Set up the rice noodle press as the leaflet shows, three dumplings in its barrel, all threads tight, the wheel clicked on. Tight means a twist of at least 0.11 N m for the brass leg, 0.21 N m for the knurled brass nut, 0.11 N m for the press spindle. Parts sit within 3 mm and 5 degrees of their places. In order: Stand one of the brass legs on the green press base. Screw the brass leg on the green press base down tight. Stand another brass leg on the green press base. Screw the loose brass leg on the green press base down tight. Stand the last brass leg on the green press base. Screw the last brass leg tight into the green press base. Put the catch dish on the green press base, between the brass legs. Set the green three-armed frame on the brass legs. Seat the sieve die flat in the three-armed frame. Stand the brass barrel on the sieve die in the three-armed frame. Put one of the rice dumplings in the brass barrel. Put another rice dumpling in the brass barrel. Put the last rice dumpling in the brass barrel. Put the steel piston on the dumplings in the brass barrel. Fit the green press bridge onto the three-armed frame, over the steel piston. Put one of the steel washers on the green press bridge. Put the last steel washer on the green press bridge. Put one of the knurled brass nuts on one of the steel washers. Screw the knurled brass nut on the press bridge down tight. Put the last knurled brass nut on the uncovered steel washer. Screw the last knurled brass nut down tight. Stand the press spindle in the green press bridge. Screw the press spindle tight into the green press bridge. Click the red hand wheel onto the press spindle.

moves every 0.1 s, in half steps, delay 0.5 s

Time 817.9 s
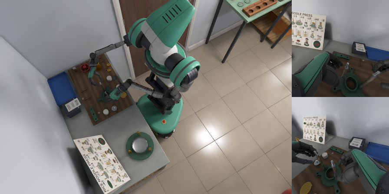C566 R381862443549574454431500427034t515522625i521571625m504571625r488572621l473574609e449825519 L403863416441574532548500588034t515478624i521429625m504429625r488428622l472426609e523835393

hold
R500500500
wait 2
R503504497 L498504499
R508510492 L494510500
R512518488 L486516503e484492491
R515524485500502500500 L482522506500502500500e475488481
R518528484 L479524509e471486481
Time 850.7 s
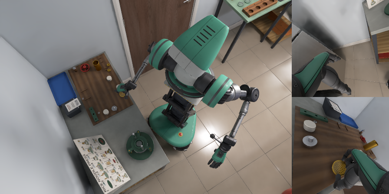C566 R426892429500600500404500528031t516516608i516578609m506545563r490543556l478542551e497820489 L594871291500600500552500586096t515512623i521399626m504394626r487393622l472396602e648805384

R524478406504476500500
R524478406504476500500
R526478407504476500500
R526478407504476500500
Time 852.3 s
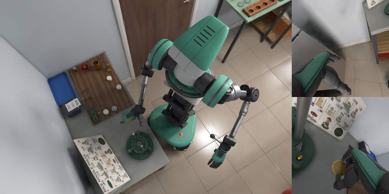C566 R444876360496599510406500467031t516516608i516578609m506545563r490543556l478542551e483834448 L594871291500600500552500586096t515512623i521399626m504394626r487393622l472396602e648805384

R500500500500498500500
hold
B498501500
B492503499
B483507498
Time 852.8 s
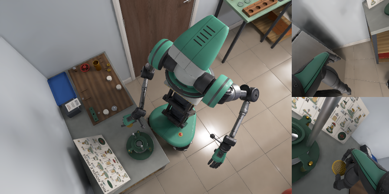C566 R445875357496599510406500465031t516516608i516578609m506545563r490543556l478542551e483835446 L594871291500600500552500586096t515512623i521399626m504394626r487393622l472396602e648805384

L505498504500500500500 B479509498
B483507498
hold
hold
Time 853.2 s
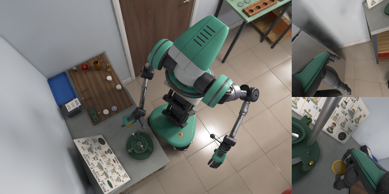C566 R445875357496599510407500464031t516516608i516578609m506545563r490543556l478542551e484834447 L595871292500600500552500586096t515512623i521399626m504394626r487393622l472396602e650805384

L486500492
R491504496
L504500502
hold
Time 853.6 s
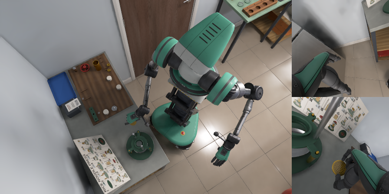C566 R454874362495599510406499465031t516516608i516578609m506545563r490543556l478541551e491834450 L603871296499600500552501585096t515512623i521399626m504394626r487393622l472396602e656805387

hold
hold
hold
hold
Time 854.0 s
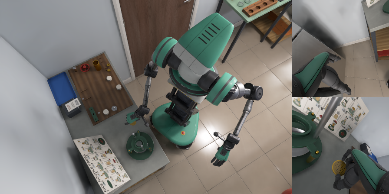C566 R451876361497599510406500465031t516516608i516578609m506545563r490543556l478541551e490834450 L600871294500600500552500585096t515512623i521399626m504394626r487393622l472396602e656805387

hold
hold
hold
hold
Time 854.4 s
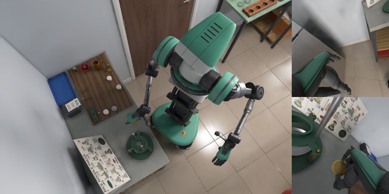C566 R453875361496599510406500465031t516516608i516578609m506545563r490543556l478541551e490834450 L602871295500600500552500585096t515512623i521399626m504394626r487393622l472396602e656805387

hold
hold
R502486496
R504468491500498500500
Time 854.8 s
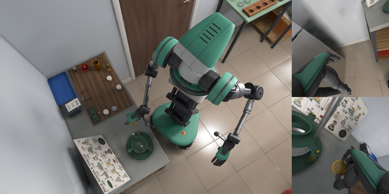C566 R452875361496599510406500465031t516516608i516578609m506545563r490543556l478541551e490834450 L601871295500600500552500585096t515512623i521399626m504394626r487393622l472396602e656805387

R504448484500496500500
R504434480502494501500
R504418474502494501500
R506406470502494501500
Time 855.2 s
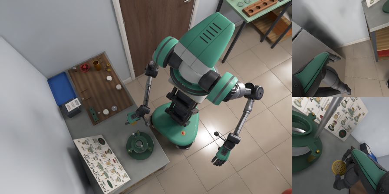C566 R452875361496599510406500465031t516516608i516578609m506545563r490543556l478541551e490834450 L601871295500600500552500585096t515512623i521399626m504394626r487393622l472396602e656805387

R506400470502494501500
R509402469502492501500e474482444
R509404467502492501500
R509410463502492501500
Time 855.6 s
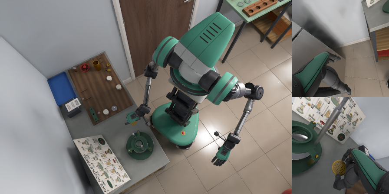C566 R453863358495599510408500462031t516516608i516578609m506545563r490543556l478541551e488834444 L601871295500600500552500585096t515512623i521399626m504394626r487393622l472396602e656805387

R512426451503488499500
R515442439502484501500
R518462425504482502500
R522480416504480502500
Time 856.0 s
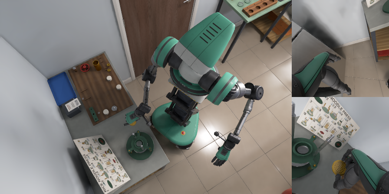C566 R455841351494599511410499457031t516516608i516578609m506545563r490543556l478541551e483830432 L601871295500600500552500585096t515512623i521399626m504394626r487393622l472396602e656805387

R522500416501478503500
R519518423501480503500
R516536442502484501500
R511550459500490500500e495494496
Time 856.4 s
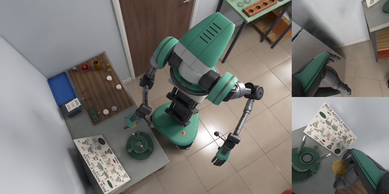C566 R458827340492599512415500448031t516516608i516578609m506545563r490543556l478541551e481824417 L601871295500600500552500585096t515512623i521399626m504394626r487393622l472396602e656805387

R506560476497494501500e484500513
R501570492e491510522
R500574500
R499574502
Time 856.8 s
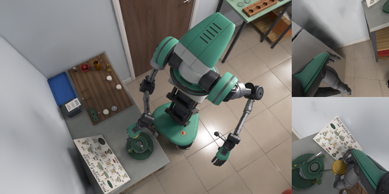C566 R462828322489598514424501435031t516516608i516578609m506545563r490543556l478541551e483819407 L601871295500600500552500585096t515512623i521399626m504394626r487393622l472396602e656805387

R499572502
R501570503
R501562503
R499552502
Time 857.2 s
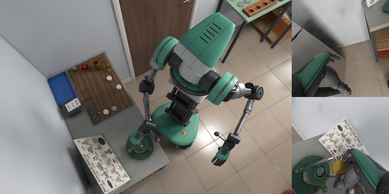C566 R464841318488598513426500432031t516516608i516578609m506545563r490543556l478542551e482821410 L601871295500600500552500585096t515512623i521399626m504394626r487393622l472396602e656805387

R499540502
R499528502
R500512500
hold
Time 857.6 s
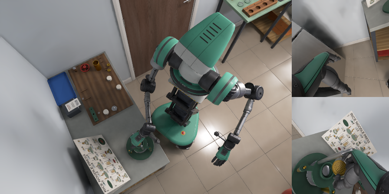C566 R464857318488598513426500433031t516516608i516578609m506545563r490543556l478541551e484824413 L601871295500600500552500585096t515512623i521399626m504394626r487393622l472396602e656805387

hold
hold
hold
hold
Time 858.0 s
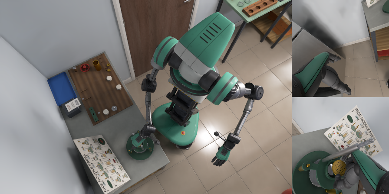C566 R463865318488598513426500433031t516516608i516578609m506545563r490543556l478541551e485825414 L601871295500600500552500585096t515512623i521399626m504394626r487393622l472396602e656805387

hold
hold
hold
R502500501
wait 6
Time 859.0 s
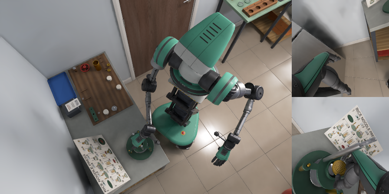C566 R464865318488598513426500433031t516516608i516578609m506545563r490543556l478541551e485825414 L601871295500600500552500585096t515512623i521399626m504394626r487393622l472396602e656805387

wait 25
R507498499
R512496496
R512498496
R510502498
R505504498
R503506499
R503504499
R503502499
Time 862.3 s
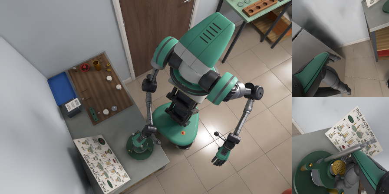C566 R466864317488598513426500433031t516516608i516578609m506545563r490543556l478541551e486825414 L601871295500600500552500585096t515512623i521399626m504394626r487393622l472396602e656805387

R501500498
R501502498
R500506500
R499508502
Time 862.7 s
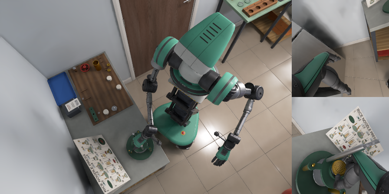C566 R467866317488598513426500433031t516516608i516578609m506545563r490543556l478541551e487825413 L601871295500600500552500585096t515512623i521399626m504394626r487393622l472396602e656805387

R499508502
R499508502
R499508502
R497506501t501505499i500495499
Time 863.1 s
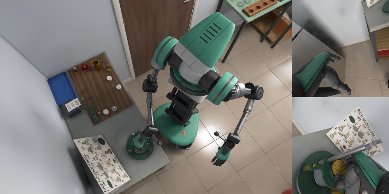C566 R467866316488598513426500433031t516516608i516578609m506545563r490543556l478542551e487825413 L601871295500600500552500585096t515512623i521399626m504394626r487393622l472396602e656805387

R497500501t500502500i500498500
R499494502t500499501i500501501
R500492500t499498502i500502502
R500494500t499497504i500503504
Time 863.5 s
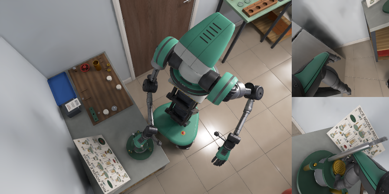C566 R467868317488598513426500433031t516516608i516578609m506545563r490543556l478542551e487825413 L601871295500600500552500585096t515512623i521399626m504394626r487393622l472396602e656805387

R500496500t499497504i499503504m500499505r500500503l500499501
Rt499497503m500499506r500498506l501498505
Ri500501501m500500506r500499504l501499504
Rm500500506r500498505l501499506
